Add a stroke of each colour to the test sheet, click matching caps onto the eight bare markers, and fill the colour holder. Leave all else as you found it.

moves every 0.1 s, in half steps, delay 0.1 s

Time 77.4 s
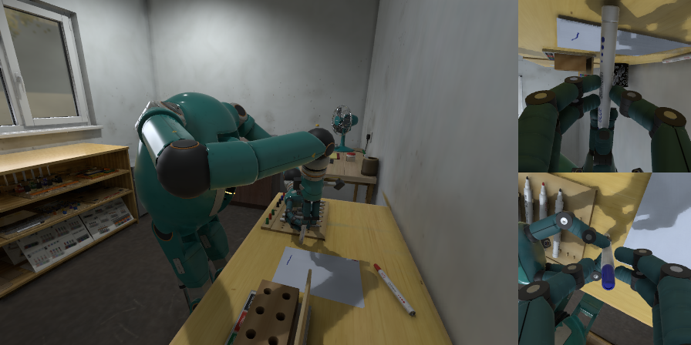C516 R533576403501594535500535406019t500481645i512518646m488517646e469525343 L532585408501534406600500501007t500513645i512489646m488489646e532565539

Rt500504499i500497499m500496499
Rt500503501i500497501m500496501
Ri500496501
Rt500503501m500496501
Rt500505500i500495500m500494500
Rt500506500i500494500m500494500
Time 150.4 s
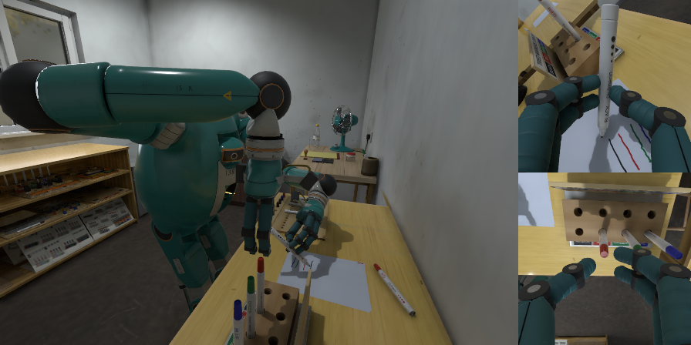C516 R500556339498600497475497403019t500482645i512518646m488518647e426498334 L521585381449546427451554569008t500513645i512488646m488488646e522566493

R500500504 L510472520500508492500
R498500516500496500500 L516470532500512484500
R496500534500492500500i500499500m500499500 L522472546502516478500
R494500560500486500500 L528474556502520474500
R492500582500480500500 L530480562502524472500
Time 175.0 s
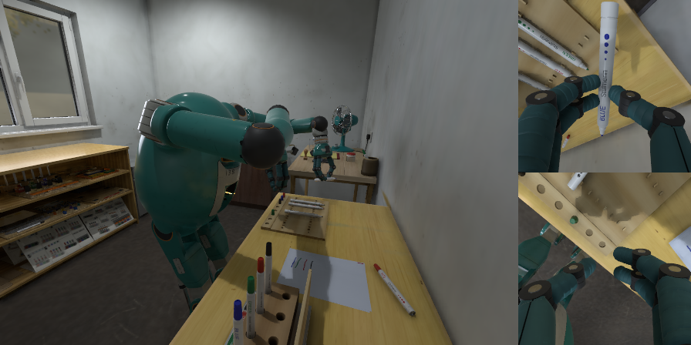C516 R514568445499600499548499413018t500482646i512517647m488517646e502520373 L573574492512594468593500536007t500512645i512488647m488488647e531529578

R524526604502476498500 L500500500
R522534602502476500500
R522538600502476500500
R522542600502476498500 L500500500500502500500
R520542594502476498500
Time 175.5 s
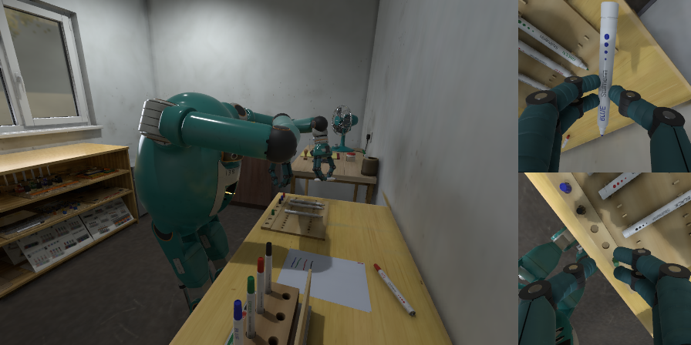C516 R520575470499600499565500424018t500482646i512517647m488517646e511524400 L573574492512594468593500536007t500512645i512488647m488488647e531529578

R518538580502480498500
R516532564502484498500
R510522546502488498500
R506514530502492498500
R504508514
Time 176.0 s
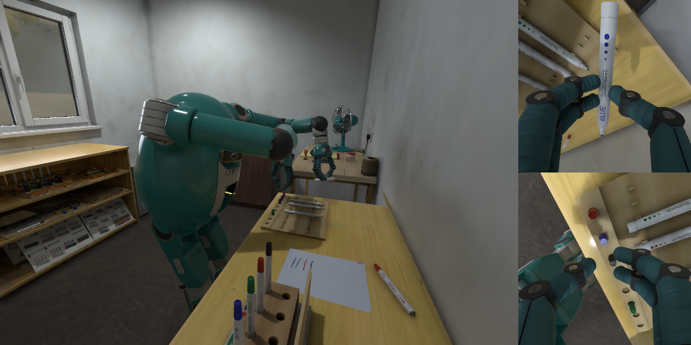C516 R525585492500600499579500438018t500482646i512517647m488517646e512527419 L573574492512594468594500535007t500512645i512488647m488488647e531529578

hold
R500500500
hold
R500500500
R500506500e500496500
R500514500 Lt500476487m500521490
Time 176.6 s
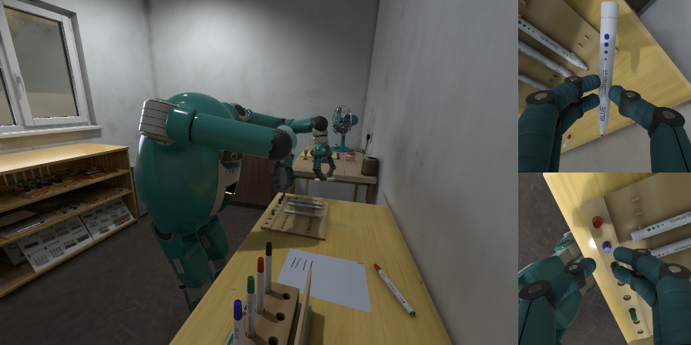C516 R525586494501600500580500439018t500482646i512517647m488517646e512527421 L573574492512594468594500535007t500512645i512488647m488488647e531529578

R500522500
R500530500
R502534500
R502534500
R500530500
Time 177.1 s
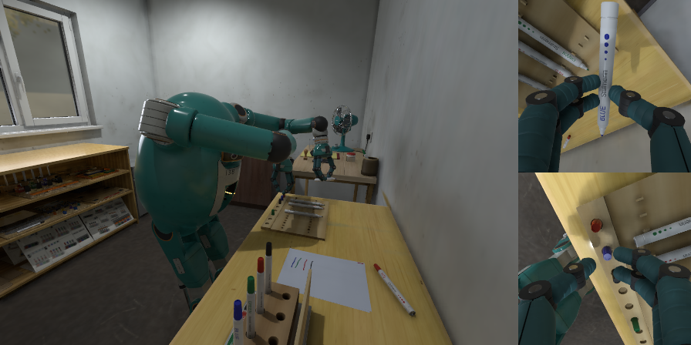C516 R526592494500600500580500439018t500482646i512517647m488517646e511530421 L573574492512594468594500535007t500512645i512488647m488488647e531529578

R500522500
R500514500
R500510500
hold
hold
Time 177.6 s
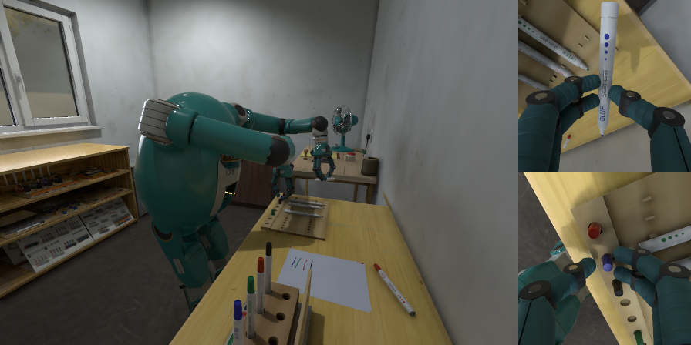C516 R525597494500600500580500439018t500482646i512517647m488517646e510533421 L573574492512594468594500535007t500512645i512488647m488488647e531529578

Rt500505500i500496500m500496500
Ri500495500
Rt500506500i500495500m500496500
Rt500506500i500495500m500496500
Rt500505500i500495500m500496500
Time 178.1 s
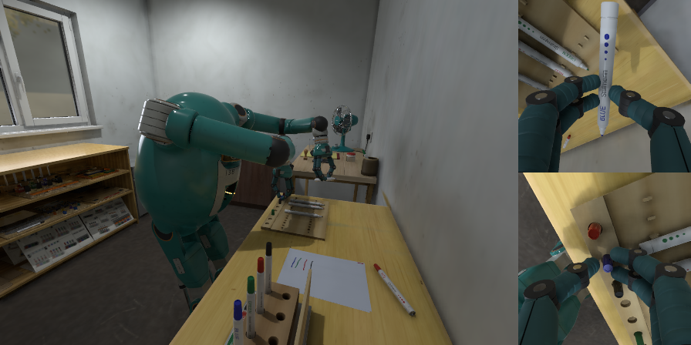C516 R525598494501600500580500439010t500487646i512513647m488514646e510533421 L573574492512594468594500535007t500512645i512488647m488488647e531529578

Rt500506500i500495500m500496500
Ri500495500m500495500
Rt500501500i500497500m500499500
Rt500504498i500498499m500497499
Rm500497498
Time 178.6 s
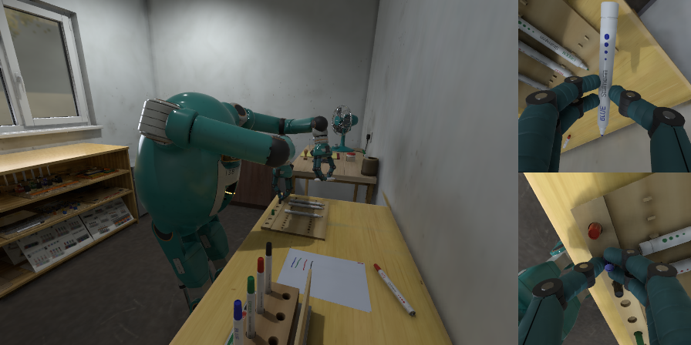C516 R525598494501600500580500439000t500492646i512507647m488511647e510533421 L573574492512594468594500535007t500512645i512488647m488488647e531529578

Rt500506498i500498499m500495498
Rt500505498
hold
hold
R500496500
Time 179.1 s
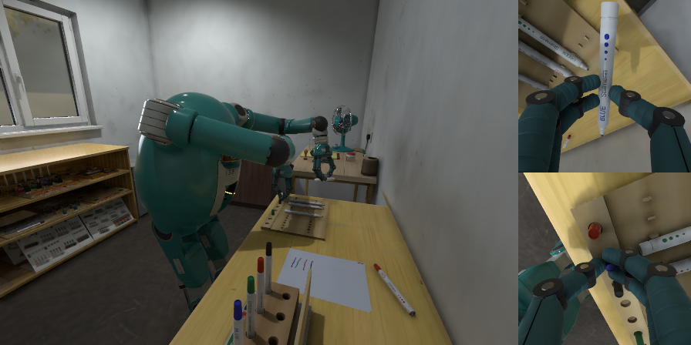C516 R525598494501600500580500439000t500493646i512506646m488511647e510533421 L573574492512594468594500535007t500512645i512488647m488488647e531529578

R500490500
R500478496
R498468490500502502500 L500500498
R496456476502506502500 L494500488496500500500
R492446460504510502500 L488502474492502498500
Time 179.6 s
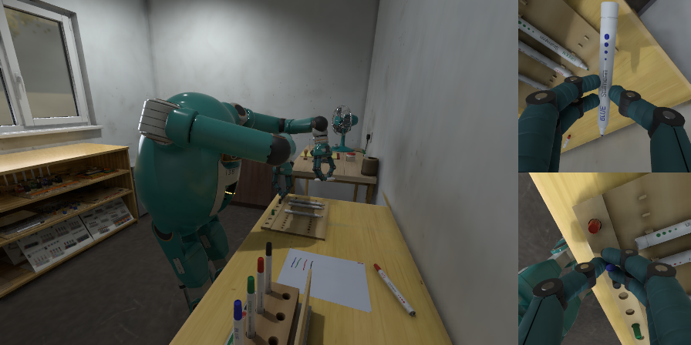C516 R525594493500600500579500439000t500493646i512506646m488511647e511531420 L573574492512594468594500535007t500512645i512488647m488488647e531529578

R488440438506516504500e506476426 L478502454486506496500
R484440424508520504500e500476410 L470502434482508496500
R482440412508522504500 L462504418476508496500
R482444406508524506500 L456506406472510496500
R484450404508524508500 L454506402470510494500
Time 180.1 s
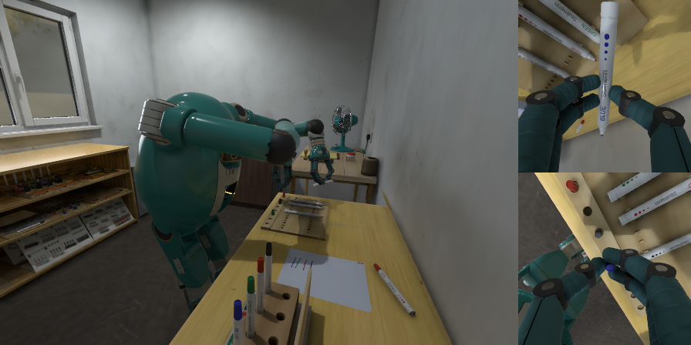C516 R522580479499600506571505429000t500493646i512506646m488511647e511526399 L568574481512589457595502531007t500512645i512488647m488488647e532535574

R488454400508524508500 L454506400470510494500
R492462396508524506500 L454506402470512494500
R496470394508524506500 L454508402470512494500
R498474392508524506500 L454508400470510494500
R500476390508524506500 L454510400470510494500
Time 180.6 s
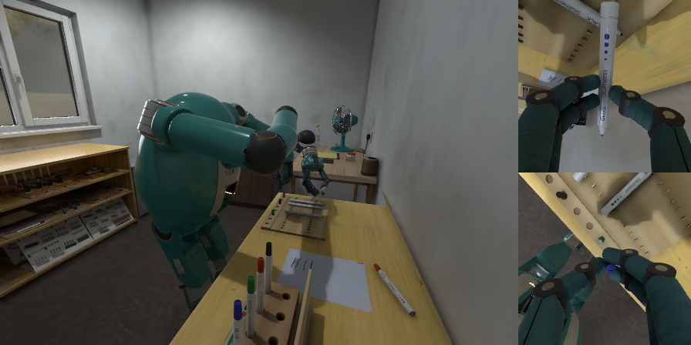C516 R519566450496599516551516415000t500493646i512506646m488511647e500524371 L554575451510572431598504519007t500512645i512488647m488488647e533550564

R502476390508524506500 L456512402470510494500
R502476390508524506500 L456512402470512494500e478566438
R502478390508524506500 L454512402470512494500
R504478392508524506500 L456514404472510494500
R512480398508524504500 L462516416474508494500
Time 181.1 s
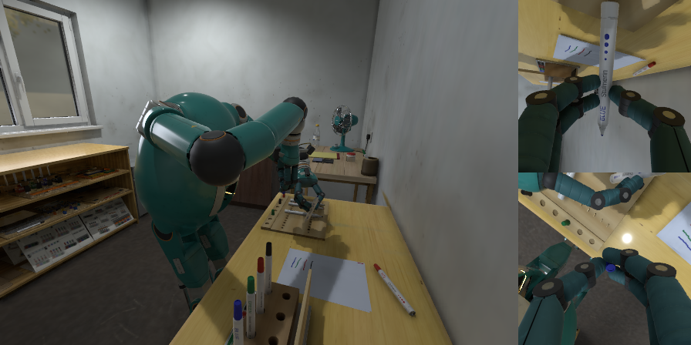C516 R519560424496597524532524408000t500493646i512506646m488511647e478521348 L543578427506552415600503509007t500512645i512488647m488488647e528567547

R522486408508524504500 L466520432478506496500
R538496428508522506500 L478524454486504498500
R552504446508522506500 L488522472492504498500
R554512468506518504500 L494518486
R548516484504512502500 L498512496498500500500
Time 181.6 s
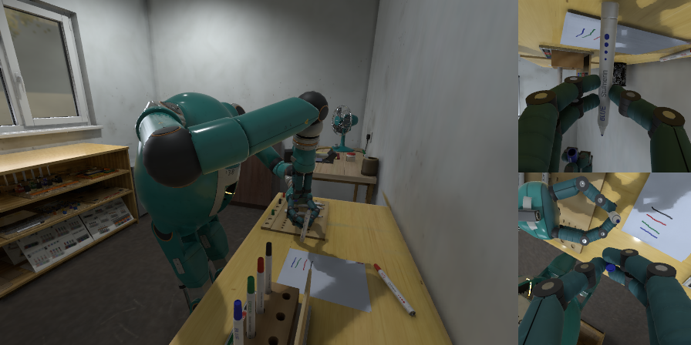C516 R526557399498594534508534406000t500493646i512506646m488511647e466519341 L534583407501535406600500502007t500512645i512488647m488488647e523574537

R532514494502508500500 L500508500
R516510500
R506506500
L500502502
hold
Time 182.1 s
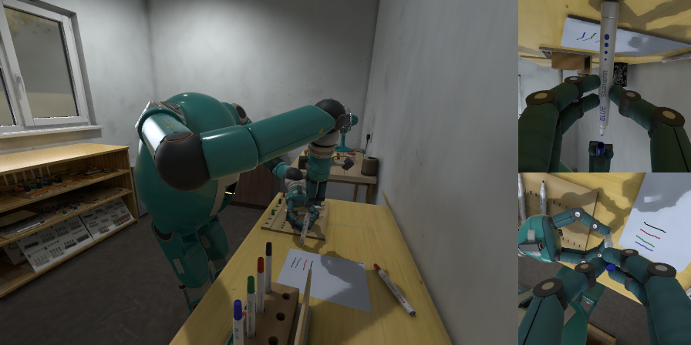C516 R534560397499593536501536407000t500493646i512506646m488511647e469521342 L533584407501534406600500502007t500512645i512488646m488488647e523575536

hold
R500500502498500500500
R500502502
R500506504496500498500
R500512506496502498500
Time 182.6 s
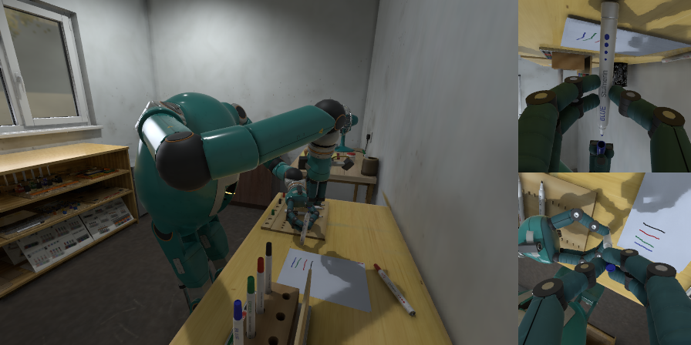C516 R534561397499594535501535406000t500493646i512506646m488511647e470521343 L533584407501534406600500502007t500512645i512488646m488488647e523575536

R500516508496502498500
R498518508496500498500t500503499m500494498
R500518508496500498500e500500500
R500520508
R500518506
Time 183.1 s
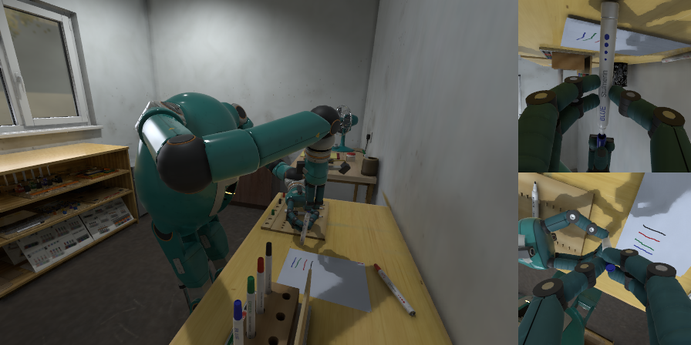C516 R534565398501595531501531405000t500493646i512506646m488511647e470522343 L533584407501534406600500502007t500512645i512488646m488488647e523575536

R500516506
R500512504
R500508502
R500504502
Lt500477488i500521490m500521489
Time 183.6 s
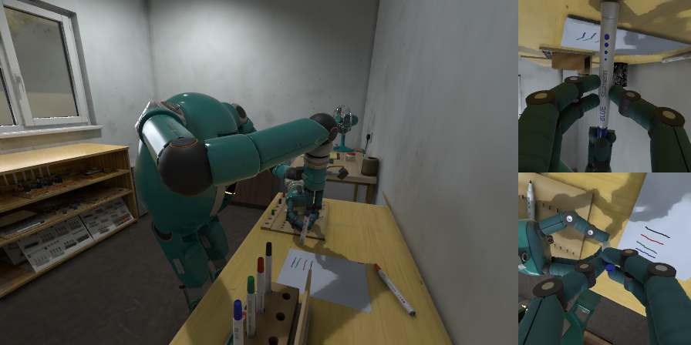C516 R534568400501595531501531405000t500493646i512506646m488510647e470524343 L533584407501534406600500502007t500512645i512488646m488488647e523575536

hold
hold
Rt500502499i500499500m500497499
Rt500501500i500501500m500499500
Rt500498500i500502500m500502500
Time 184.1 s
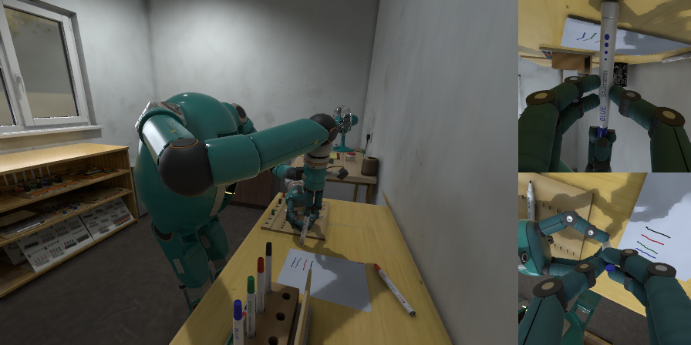C516 R534569400501595531501531405000t500493646i512506646m488510647e470524343 L533584407501534406600500502007t500513645i512488646m488488646e523575536

Rt500497500i500503500m500503500
Rt500496500i500505500m500504500
Rt500491500i500509501m500508500
Ri500511500m500509499
Ri500509500m500506499
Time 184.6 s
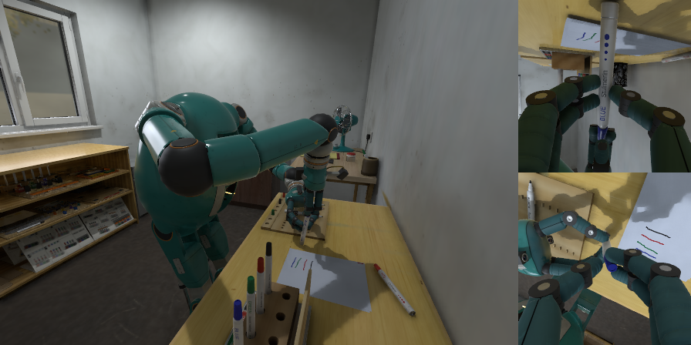C516 R534569400501595531501531405008t500488646i512510646m488515647e470524343 L533584407501534406600500502007t500513645i512488646m488488646e523575536

Rt500497499i500504500m500500499
Rm500497500
R500504500t500495499i500504500m500501500
R502512502502500502500t500495500i500504500
R502524504504500502500
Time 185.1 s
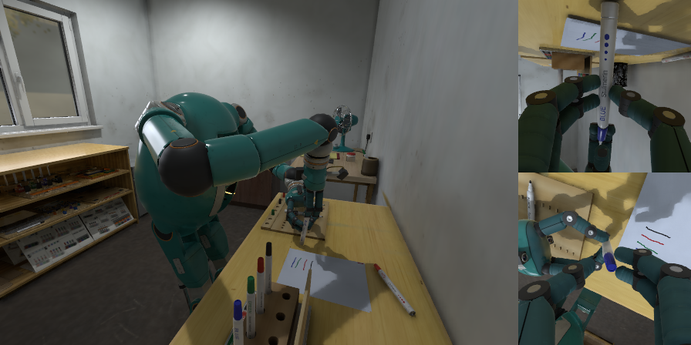C516 R534569400501595531501531405021t500481645i512518646m488519646e470524343 L533584407501534406600500502007t500513645i512488646m488488646e523575536

R500538508506500502500
R500550512506498502500
R500558516506498500500
R502558520
R500556520
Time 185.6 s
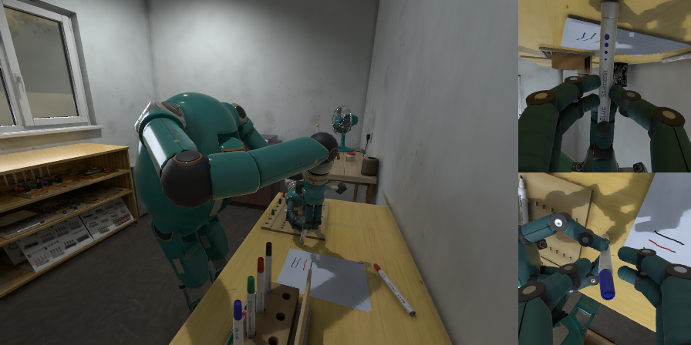C516 R534580403499593536501536407028t500477645i512522646m488521646e470531344 L533584407501534406600500502007t500513645i512488646m488488646e523575536

R500546516
R500532514
R500522510
R500518506
R500518506
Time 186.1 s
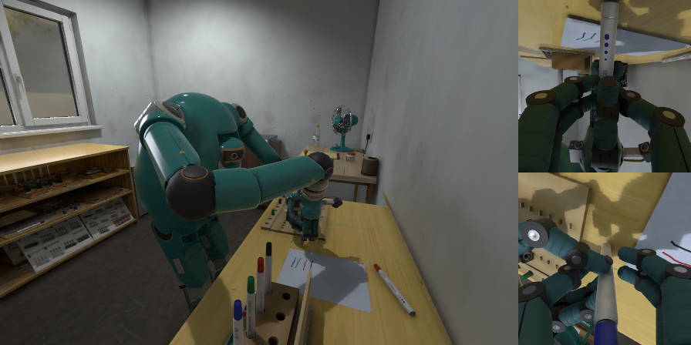C516 R534590407500593536501536407028t500477645i512522646m488522646e470537347 L533584407501534406600500502007t500513645i512488646m488488646e523575536

R498522508500500502500
R498524508
R496526508
R496522506
R496516504
R496504500
